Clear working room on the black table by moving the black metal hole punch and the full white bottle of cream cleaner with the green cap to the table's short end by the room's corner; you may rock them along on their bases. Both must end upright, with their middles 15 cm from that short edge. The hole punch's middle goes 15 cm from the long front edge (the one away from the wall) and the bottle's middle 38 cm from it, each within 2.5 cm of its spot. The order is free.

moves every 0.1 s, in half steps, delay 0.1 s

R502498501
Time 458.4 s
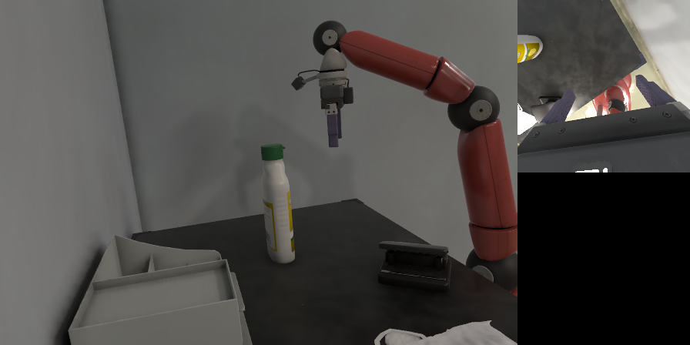C512 R541537485500600500525500597110e614524471

R499500489501498504500
R491500473502494513500
R484500454504490522500
R479498442506486531500
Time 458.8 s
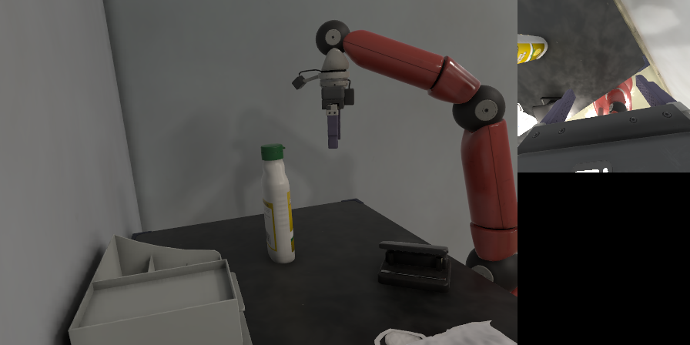C512 R540538481494600501522500597110e616523469

R476500439505484535500
R477498442505482535500
R476498445505482535500
R476498447502484536500
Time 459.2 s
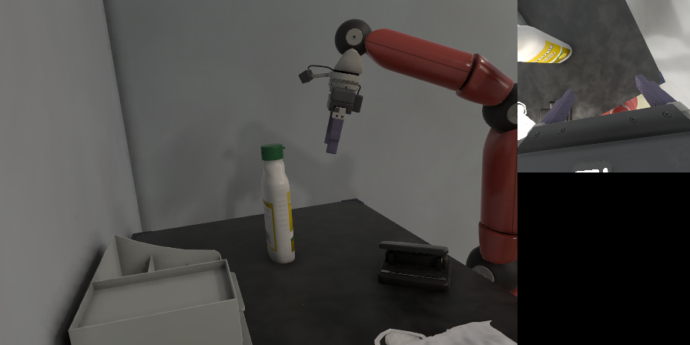C512 R535538470474597503512500599110e625523456

R476500447502484538500
R473500449500484537500
R471502448500482535500e548510476
R471502450498482535500e545510488
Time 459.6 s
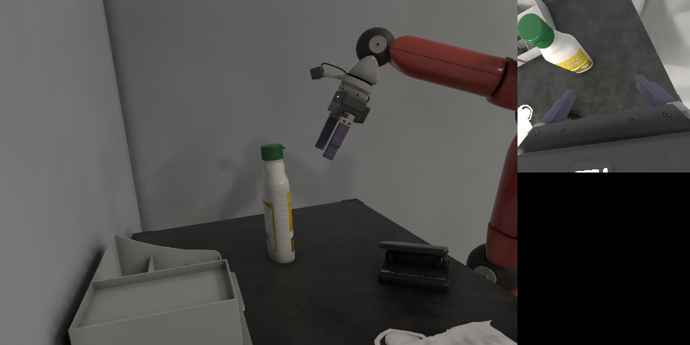C512 R529538458447585499499500600110e636526445

R467506449496482534500
R463508448496484536500
R456514450496484536500
R452518455495484534500
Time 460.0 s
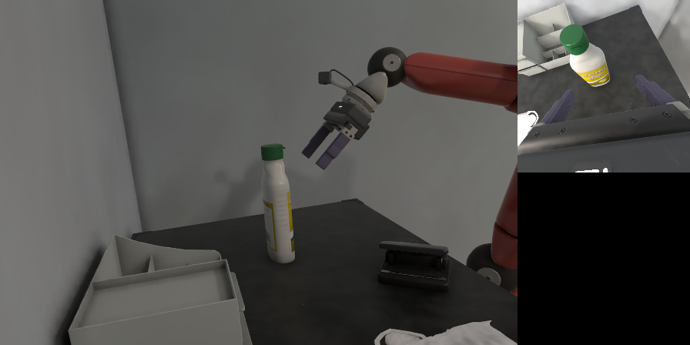C512 R521540446428569490486500599110e644527443

R454520466495488526500
R462520479496494513500
R476514491498498506500
hold
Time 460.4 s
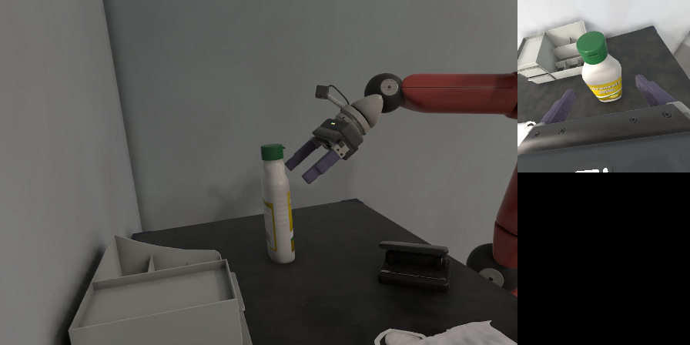C512 R512544440420558483480500598110e645527446

R500500500
hold
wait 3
R501498504
hold
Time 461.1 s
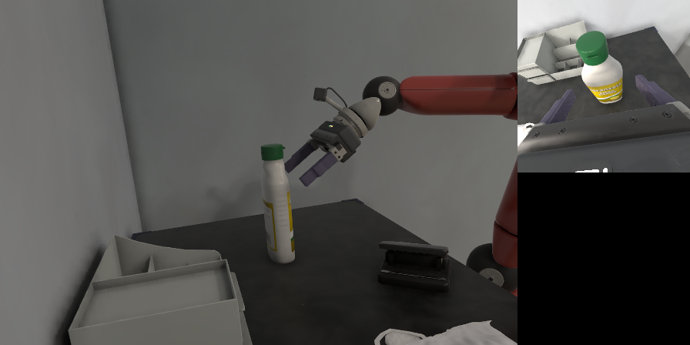C512 R512544440420557483479500598110e645527446

hold
hold
R486510498500498500500
R469522493
R457532492
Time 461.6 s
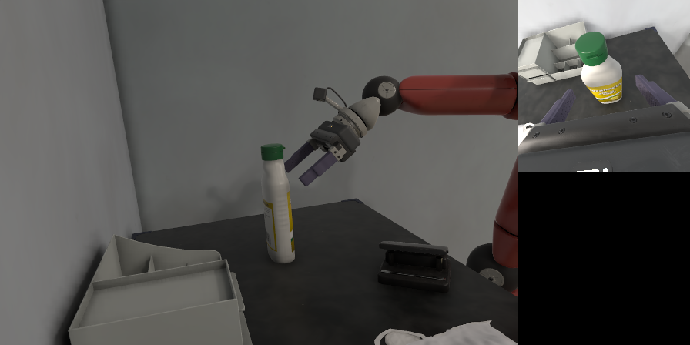C512 R511545440420557483479500598110e644527447

R455532491500500500486
R462528493
R473520494
R486510498
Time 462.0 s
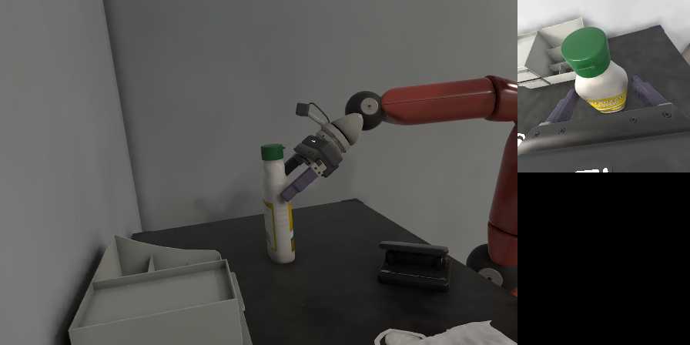C512 R502551438420557483479500598096e636525450

hold
R502498501
R502498501498500499478
R502498501
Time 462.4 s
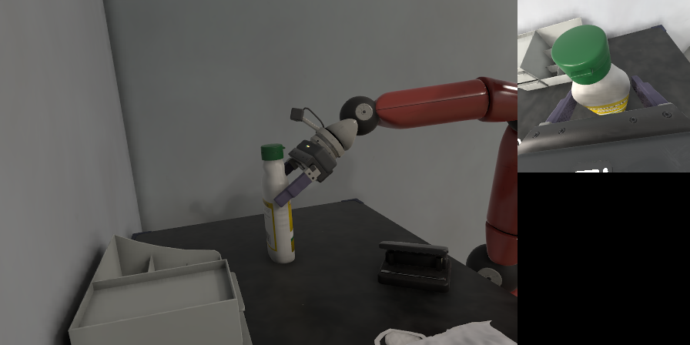C512 R500553437420557483479500598096e634524451

hold
hold
hold
hold
R501484502
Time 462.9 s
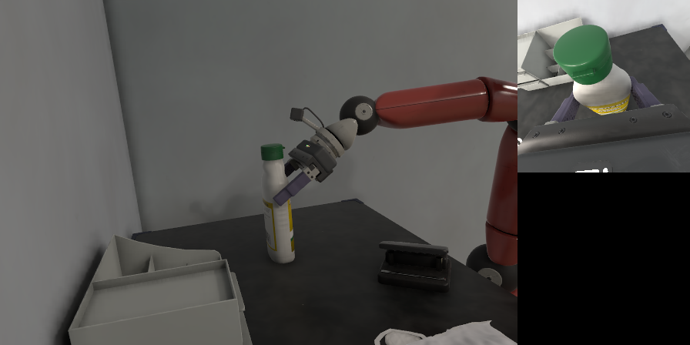C512 R500553437420557482479500598083e634524451

R501468502
R501456502
R506454502
R506468502
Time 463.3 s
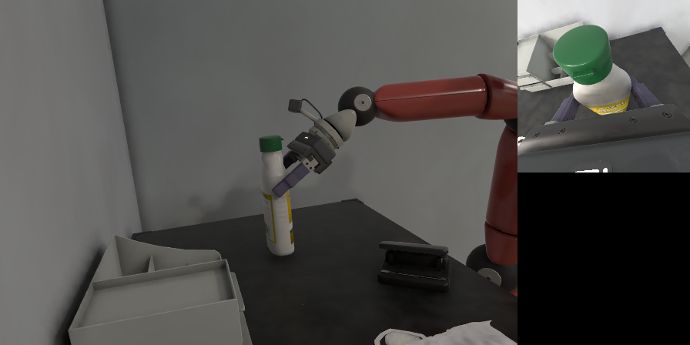C512 R500549437421558482479501598083e633524452

hold
hold
R487494515
R471492529
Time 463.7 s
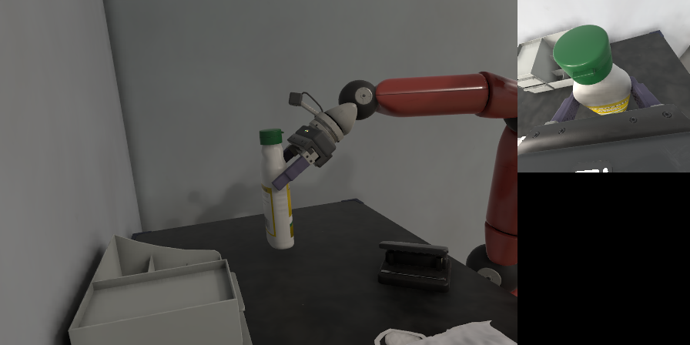C512 R500545437420558482479500598083e633524452

R451494546
R442492556
R431492566
R426492568
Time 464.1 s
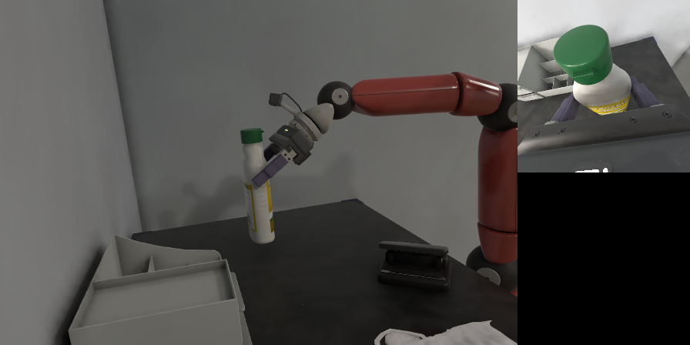C512 R489545447420558482479500598083e624523459

R429500565
R440506558
R456518544
R473526528
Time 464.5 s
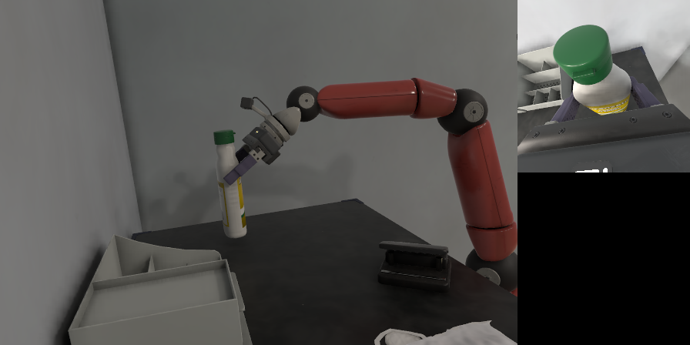C512 R474547460420558482479500598083e609525472

R488528513
R498522508
R503518505
R501508504500500500500
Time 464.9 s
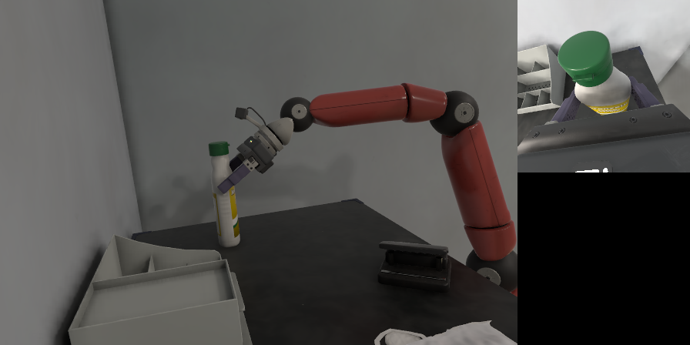C512 R472551463420557482479500598083e606526475

R502502501
hold
R502502501500500500527
hold
hold
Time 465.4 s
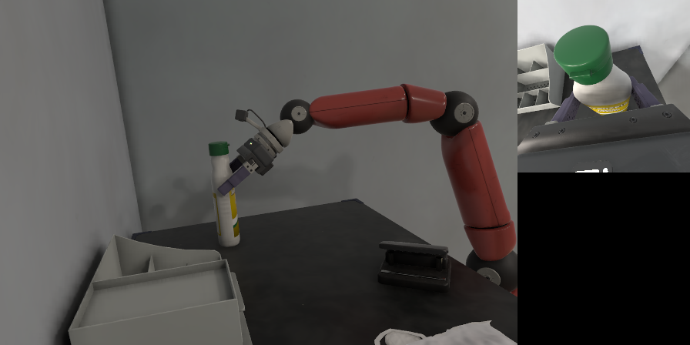C512 R471553463420557482479500598086e606526476

hold
hold
hold
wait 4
R520486504
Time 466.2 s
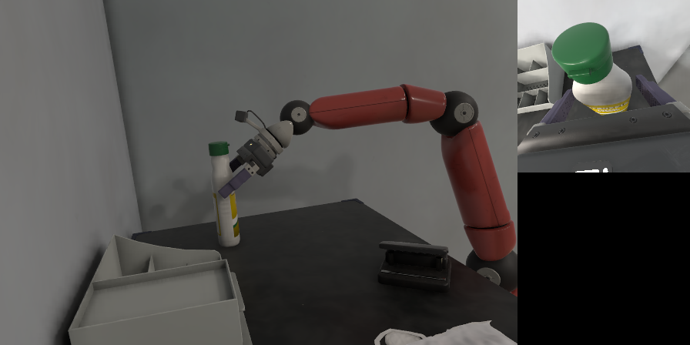C512 R471553463420557482479500598110e606526476

R538472507
R559456513500500500500
R570452516501500498500
R589452509503506490500
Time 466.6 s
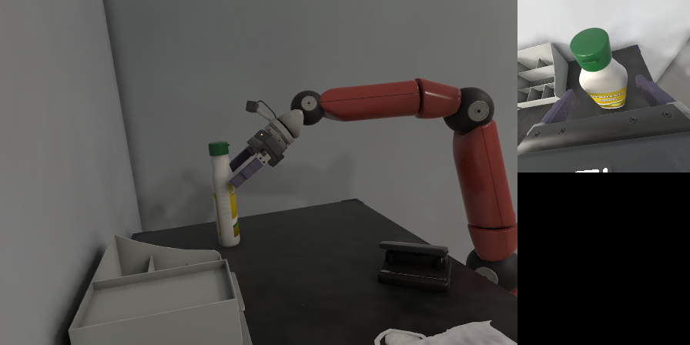C512 R480547464420557482479500598110e612524471

R599458495504514480500e558496427
R600478470503520474500
R595500450504522470500
R589514436503522468500
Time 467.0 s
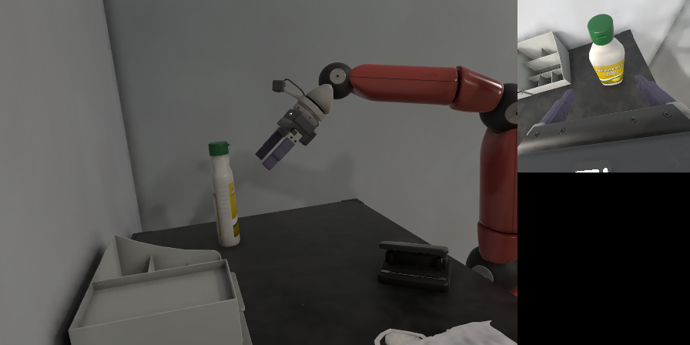C512 R499541461427568491489500599110e624523457

R585518435501522467500
R581520436499522466500e518510453
R579520435499524466500e509510461
R576520436497524466500e504504485
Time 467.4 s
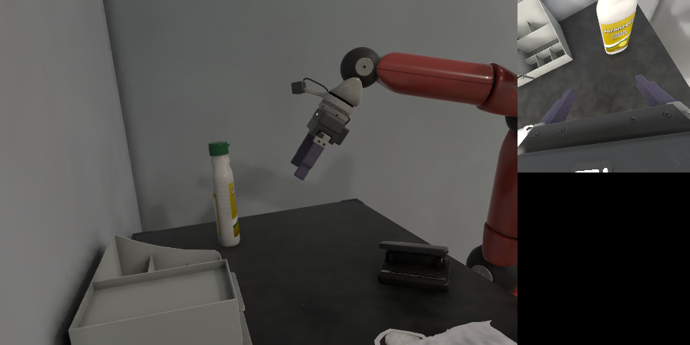C512 R516545447444583502504500600110e631525445

R576518436497524466500e502500494
R578516437495522467500e499498504
R579518433493522467500e495498509
R580518431491522466500
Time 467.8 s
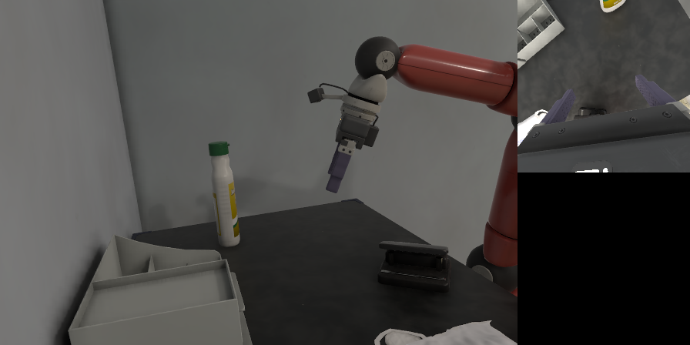C512 R532548433465593507521500598110e632526442

R581520427490522468500
R584526424490522470500e504500499
R583534426489522472500e510500501
R572542437491518474500e512500501
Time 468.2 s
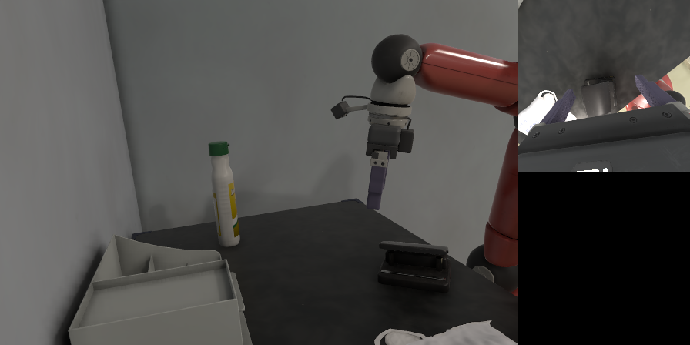C512 R548553418487599505536500593110e633526442

R558546450491514481500e512498508
R536544469493508488500e510498509
R518536487496504493500
R505520497
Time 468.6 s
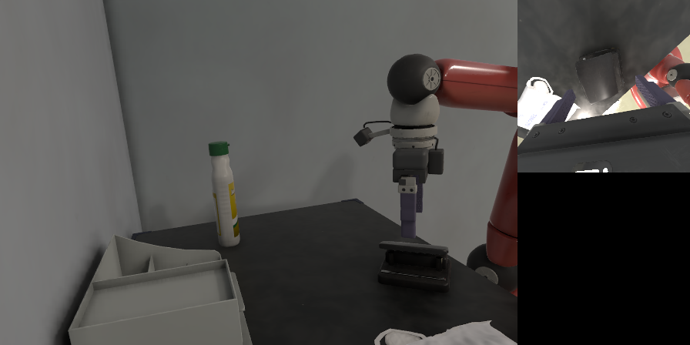C512 R558562409499600500544500590110e636526443

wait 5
R499500502
hold
hold
R501500502
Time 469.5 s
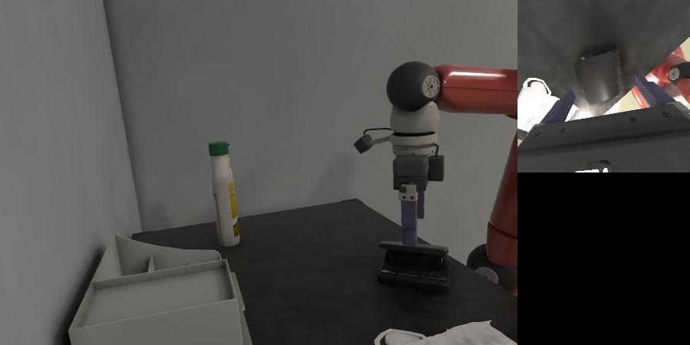C512 R559564408500600500544500590110e636526443

hold
R501502502
R499516502
R499532502499502502500
R501544502e509500505
R502550501e503496518
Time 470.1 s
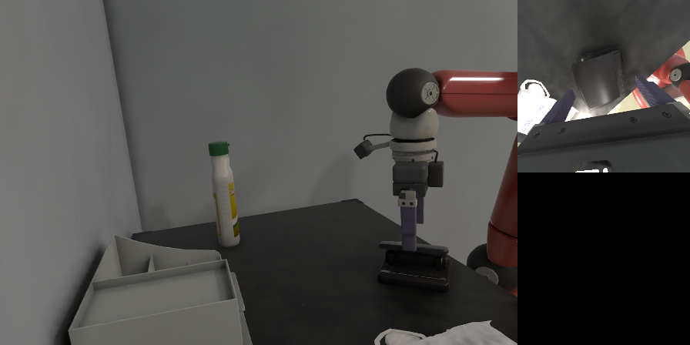C512 R558568408500600500545500589110e637527442

R499544502
R499532502
R501516502
hold
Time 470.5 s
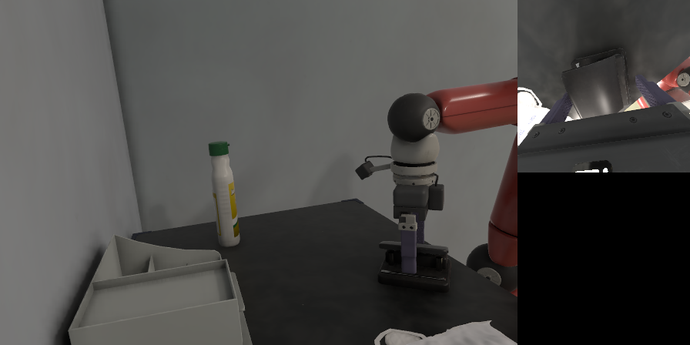C512 R558576408500600500545500589110e638526444

hold
hold
R500512500
R500524500
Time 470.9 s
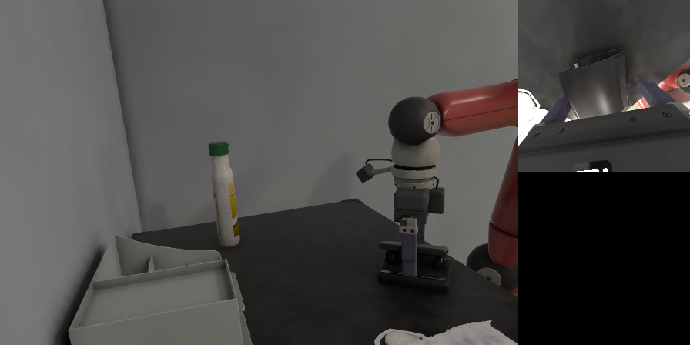C512 R559578408499600500545500589110e638526444

R500530500
R502524501
R502514501
hold
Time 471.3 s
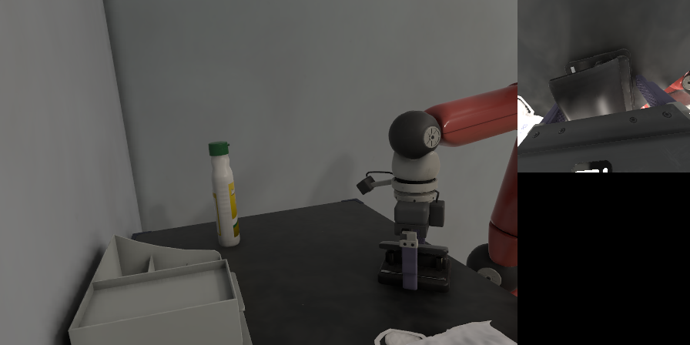C512 R559583408500600500545500589110e638526444

hold
R501498502501500498479
hold
hold
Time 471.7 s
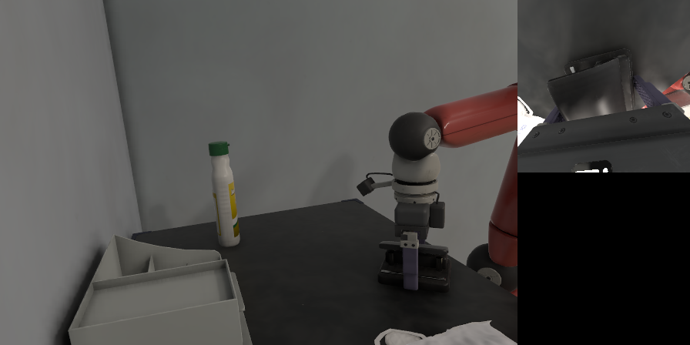C512 R559584408500600500545500589100e638526444

hold
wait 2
R499484502
R499468502
R499460502
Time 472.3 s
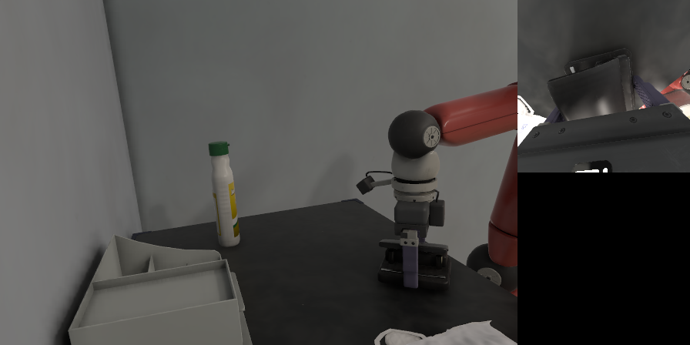C512 R559582408500600500545500589099e638526444

R501462502
R501476502
hold
hold
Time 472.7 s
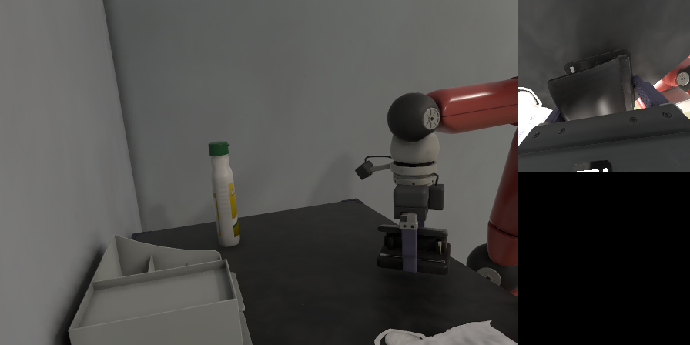C512 R558576408500600500545500589099e637526445

R495496519
R485496539
R476496564
R469498579
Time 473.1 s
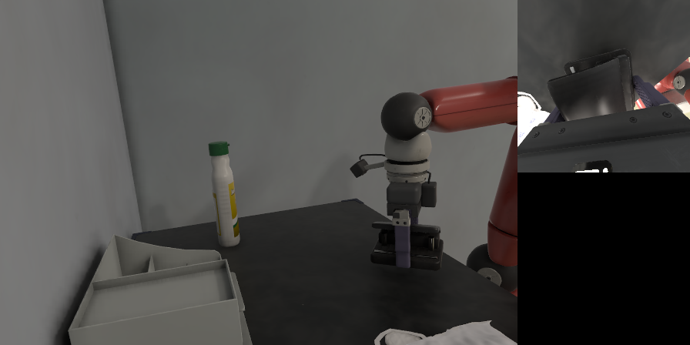C512 R556576413500600500545500589099e637526445

R463496593
R459496601
R456496604
R458496603
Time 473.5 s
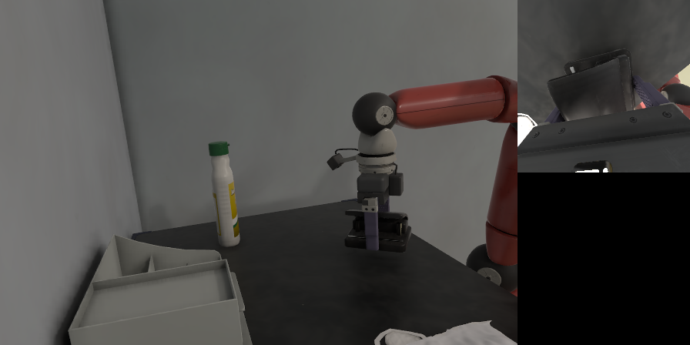C512 R548576432501600500545500589099e634525449

R458496603
R458496603
R458496604
R459496601
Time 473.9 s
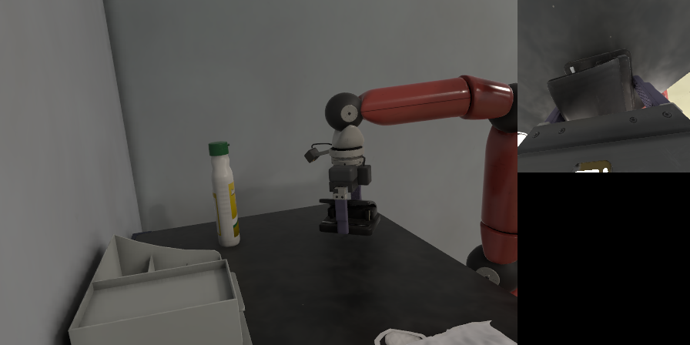C512 R539576453501600500545500589099e627523455

R464502592
R469510579
R477522560
R484532541
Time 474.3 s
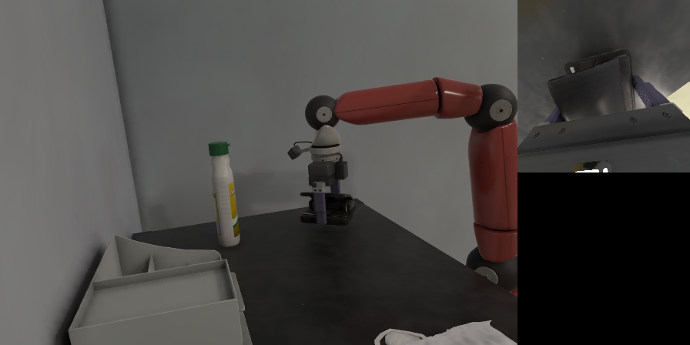C512 R532577471501600500545500589099e619523464

R494532521
R500524508
R502512501
R502502501
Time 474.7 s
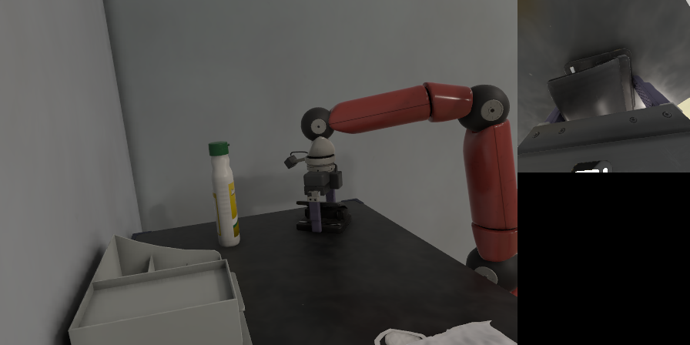C512 R530584475500600500545500589100e617523467

hold
hold
R502502501499500502511
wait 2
R502500501500500500500
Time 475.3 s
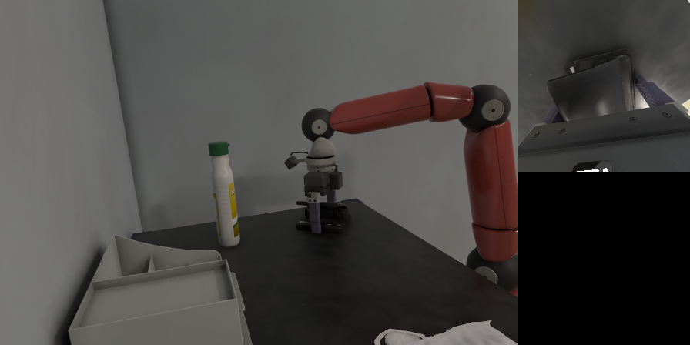C512 R530584475500600500545500589110e617523467

R502488501
R502468501
R501444502
R501424502
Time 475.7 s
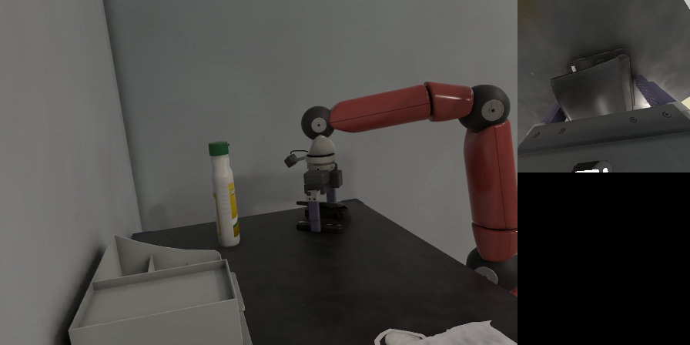C512 R530582475500600500545500589110e617523467

R501410502
R502404501
R502410501
R501424502
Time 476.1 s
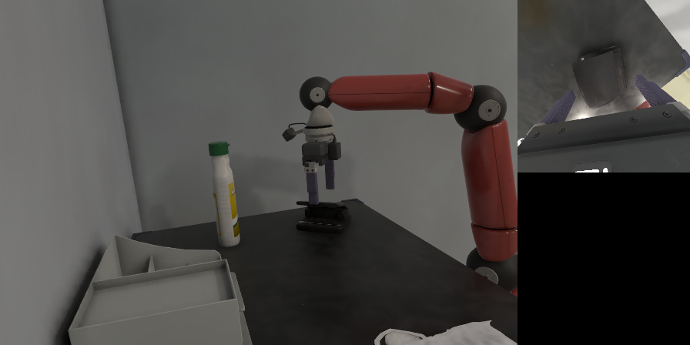C512 R530567475500600500545500589110e615523468

R501446502
R502474501
hold
hold
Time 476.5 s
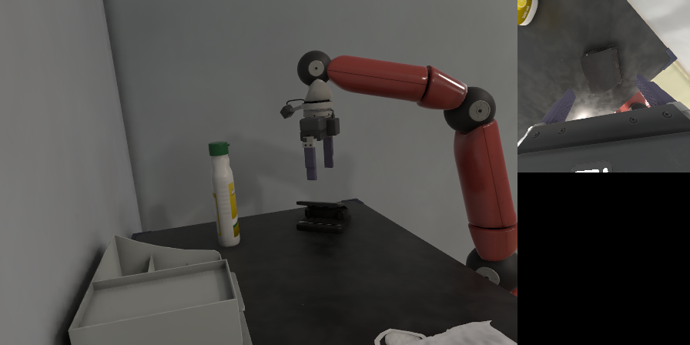C512 R530553475500600500545500589110e612524471

hold
hold
hold
hold
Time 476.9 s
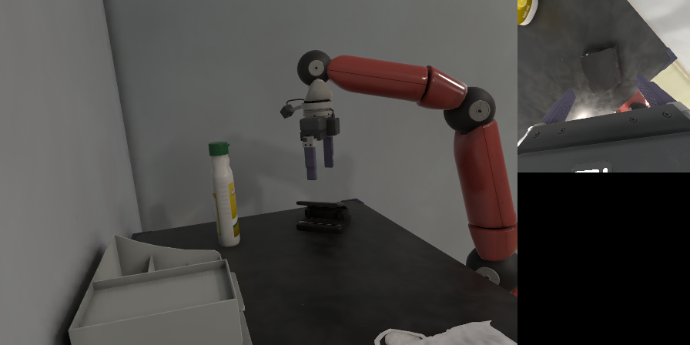C512 R530553475500600500545500589110e612524471

hold
hold
hold
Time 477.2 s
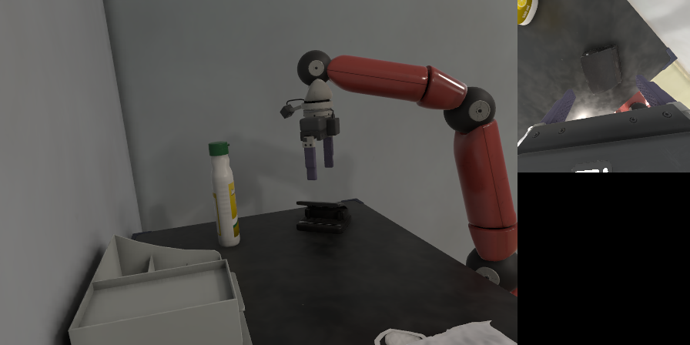C512 R530553475500600500545500589110e612524471

hold
hold
hold
hold
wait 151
done
